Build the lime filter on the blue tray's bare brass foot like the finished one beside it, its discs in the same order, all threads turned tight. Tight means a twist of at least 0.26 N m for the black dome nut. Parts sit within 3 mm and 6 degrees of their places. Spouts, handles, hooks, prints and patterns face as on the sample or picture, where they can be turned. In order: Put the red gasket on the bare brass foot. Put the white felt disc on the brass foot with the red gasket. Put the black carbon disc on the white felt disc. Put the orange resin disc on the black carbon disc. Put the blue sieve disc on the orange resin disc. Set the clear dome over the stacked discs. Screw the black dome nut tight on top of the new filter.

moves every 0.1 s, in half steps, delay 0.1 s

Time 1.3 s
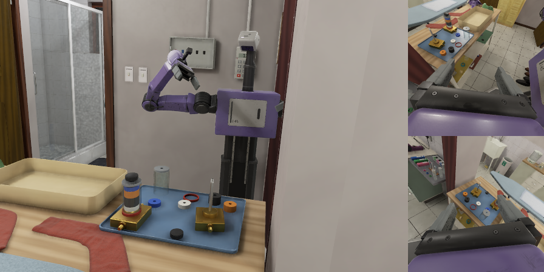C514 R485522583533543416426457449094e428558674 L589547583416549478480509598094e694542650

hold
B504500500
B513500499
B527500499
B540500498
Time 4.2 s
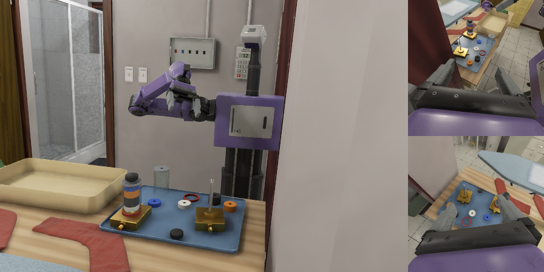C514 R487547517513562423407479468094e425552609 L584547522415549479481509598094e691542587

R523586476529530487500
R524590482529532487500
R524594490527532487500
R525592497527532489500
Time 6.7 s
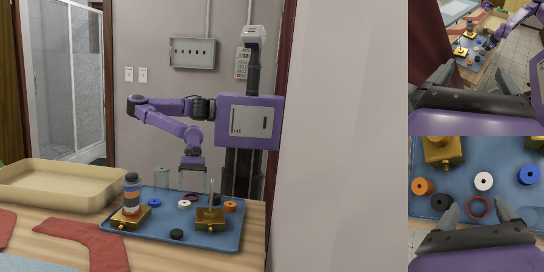C514 R495621515503588452400500494079e428552589 L584547522415549479481509598094e691542587

hold
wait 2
R500500500
R500504500
R500508500
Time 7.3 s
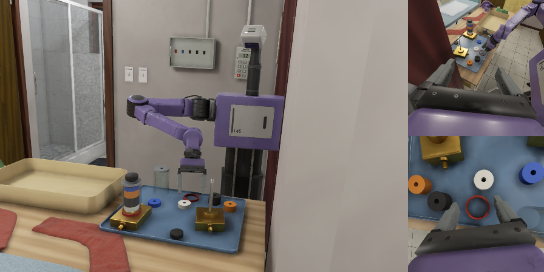C514 R495621515503588452400500494079e427552589 L584547522415549479481509598094e691542587

R500510500
R500512500
R500512500
R500512500
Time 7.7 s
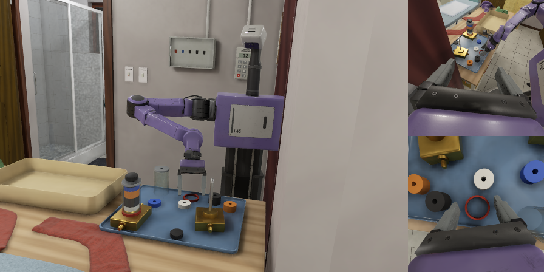C514 R495623515503588452400501494079e428553588 L584547522415549479481509598094e691542587

R498510500
R498512500
R500512500
R500512500
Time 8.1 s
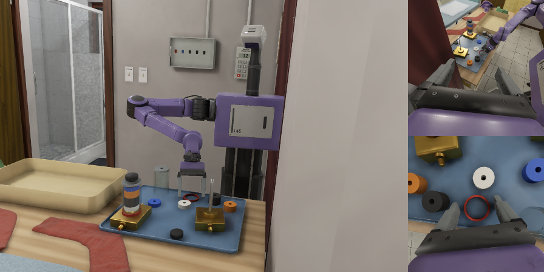C514 R495625515503588452400500494079e428553588 L584547522415549479481509598094e691542587

R500512500
R500500500
hold
hold
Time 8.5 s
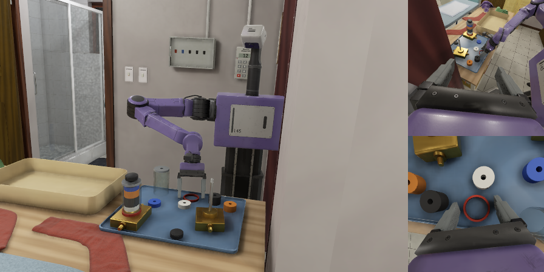C514 R495626515503587452400500494079e428553588 L584547522415549479481509598094e691542587

R500500500500500500500
R500500500
hold
R500500500500500500476
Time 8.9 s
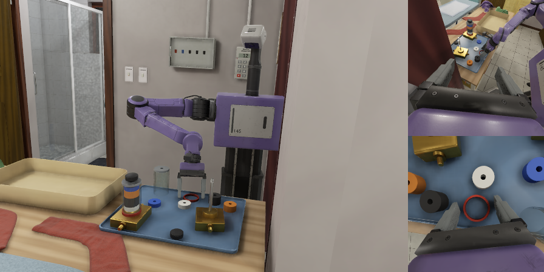C514 R495626515503588452400500494079e428553588 L584547522415549479481509598094e691542587

hold
hold
hold
hold
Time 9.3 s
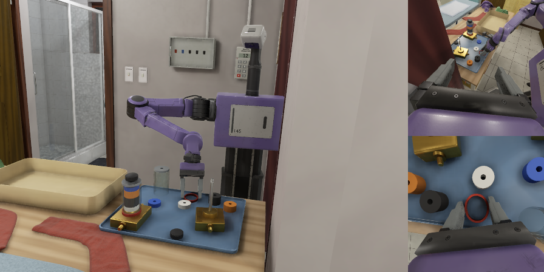C514 R495626515503588452400500494055e428553587 L584547522415549479481509598094e691542587

hold
R500470500
R500440498
R503406493
R509390483500498500500
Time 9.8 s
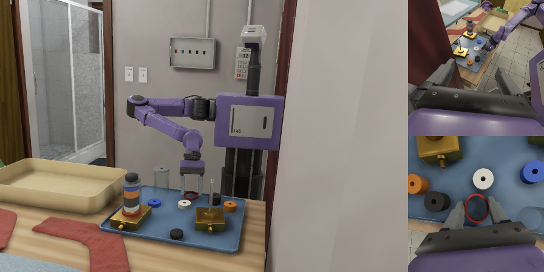C514 R495619515503588452400500494055e427551589 L584547521415549479481509598094e691542587

R515388462
R524396441
R532410421500498500500e534452429
R538422408
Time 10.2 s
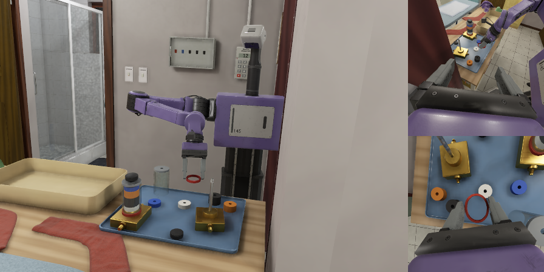C514 R498600508503588452400500493055e430543583 L584547522415549479481509598094e691542587

R542430400500496500500
R542434398
R542434398
R540442400498498500500e563472429
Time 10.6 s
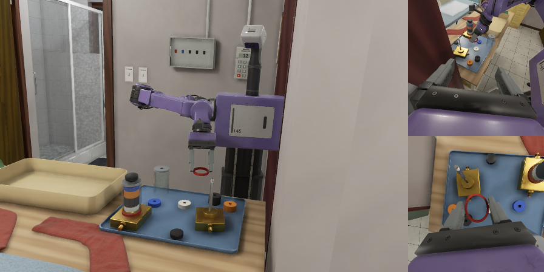C514 R505587490504588453400500491055e440535568 L584547522415549479481509598094e691542587

R537470405
R533508415498498500500
R521558443498498500500
R509598473e514540472
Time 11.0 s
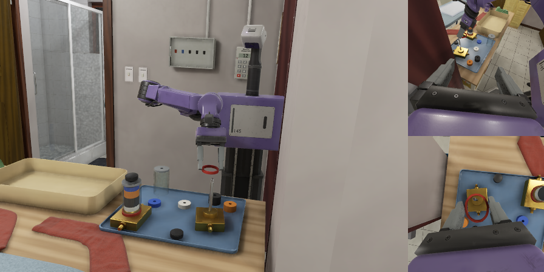C514 R512583474505588453400500490055e450533558 L584547522415549479481509598094e691542587

R499620494e499552484
R496624501
R495608503
R500584502
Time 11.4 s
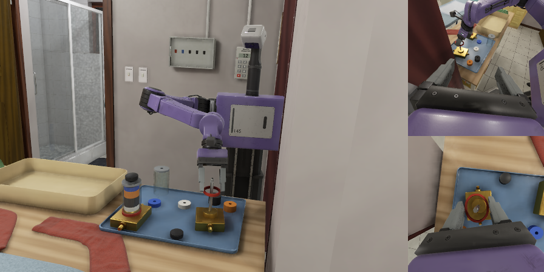C514 R512603471505588452401500490055e450542555 L584547522415549479481509598094e691542587

R502554502
R500528502
R500510502
hold
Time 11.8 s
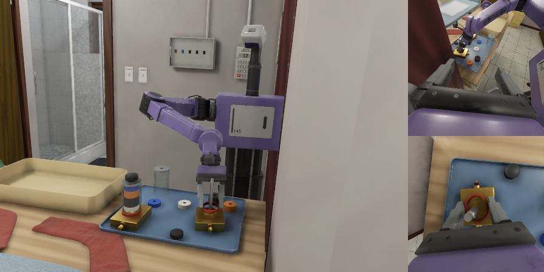C514 R512613472505588452401500490055e450544554 L584547521415549479481509598094e691542587

hold
hold
R500504498
R500508498498500498500
R500512498
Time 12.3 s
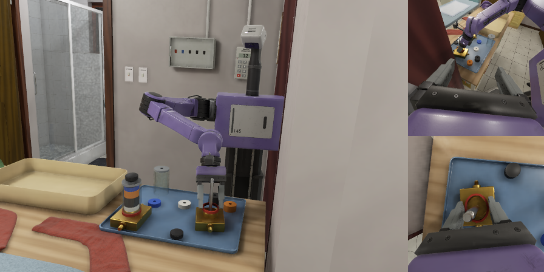C514 R512613472505587452401500490055e450544554 L584547522415549479481509598094e691542587

R500514500
hold
hold
R500504500
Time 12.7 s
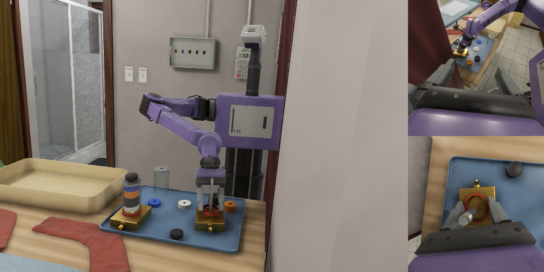C514 R512615472506587451401501490055e450545554 L584547522415549479481509598094e691542587

hold
hold
hold
hold
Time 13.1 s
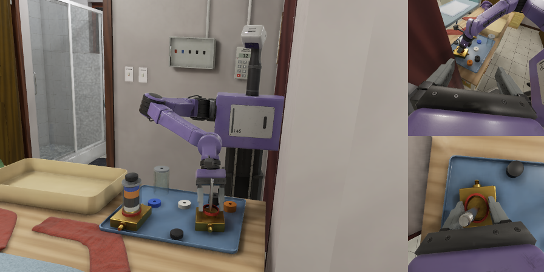C514 R513615472506587451401501490055e450545554 L584547522415549479481509598094e691542587

R498500500500500500523
hold
hold
hold
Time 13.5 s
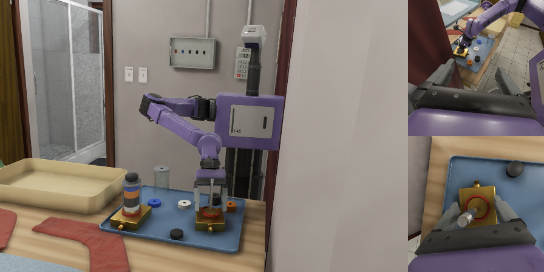C514 R512616471506587451401501490078e450545554 L584547522415549479481509598094e691542587

hold
hold
R494488521500504500496e485498513
R485480544500508500500e472492527
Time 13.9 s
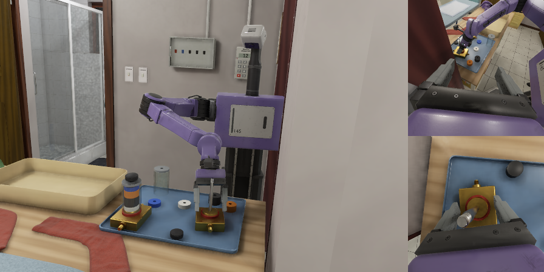C514 R512615472506587451400501490074e450545554 L584547521415549479481509598094e691542587

R466480571500512500500e454492546
R447490585500516502500e446496559
R430508586502516502500e440506570
R421524582502516500500
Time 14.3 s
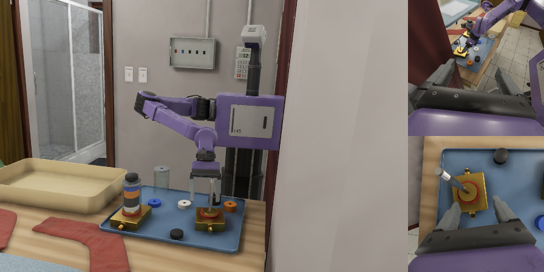C514 R504613486501587451400500499074e441544564 L584547522415549479481509598094e691542587

R421532570502514500500
R429530562502512500500
R448524545502508500500
R465518532502506500500
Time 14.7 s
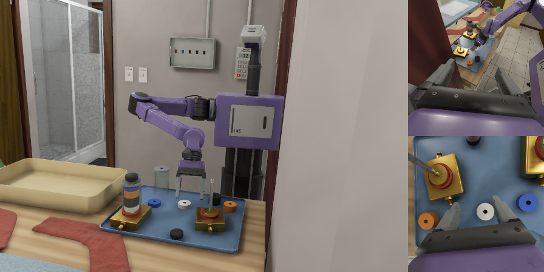C514 R492618497498587451400501506074e432548577 L584547522415549479481509598094e691542587

R482512517
R493506507
hold
hold
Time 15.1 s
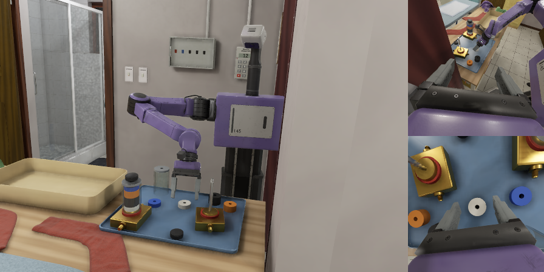C514 R489619499497588452400500508074e431549580 L584547522415549479481509598094e691542587

hold
R500514500500500502483
R498526500
R498534500
R498528500
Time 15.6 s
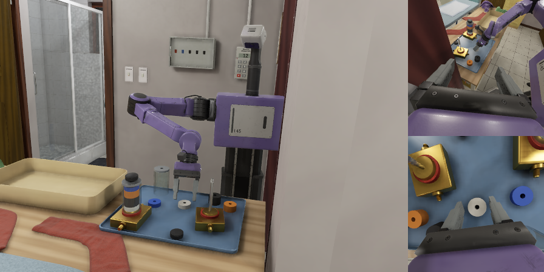C514 R489622499496587452400500508057e431549578 L584547522415549479481509598094e691542587

R500522502
R500512500
hold
hold
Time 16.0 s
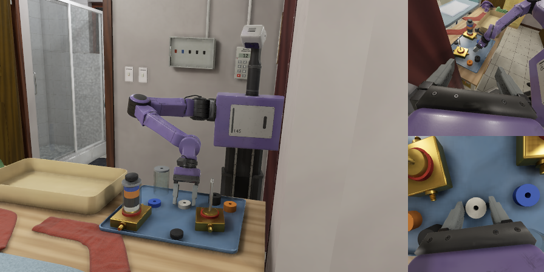C514 R489626499496587452400500508057e432550578 L584547522415549479481509598094e691542587

hold
R500500500500500500497
hold
R500500502500500500497
hold
